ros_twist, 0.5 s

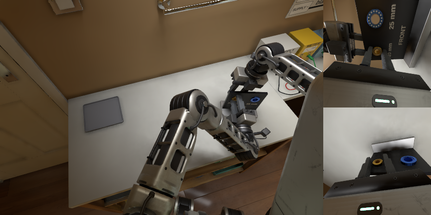R 577 -2 99, -3 20 -98, 15 -97 -20, 35. L 543 -6 95, 99 15 0, -4 28 -96, 27. Base. Camera 84 174 690, 52 15 -84, 22 -98 -4

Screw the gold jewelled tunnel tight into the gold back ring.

right_twist: {linear: {x: -0.001, y: -0.001, z: 0.000}, angular: {x: 0.38, y: 0.06, z: 0.00}}
right_gripper: {position: 0.035}
left_twist: {linear: {x: 0.000, y: 0.000, z: 0.000}, angular: {x: 0.00, y: 0.00, z: 0.00}}
left_gripper: {position: 0.000}
cmd_vel: {linear: {x: 0.000, y: 0.000}, angular: {z: 0.000}}
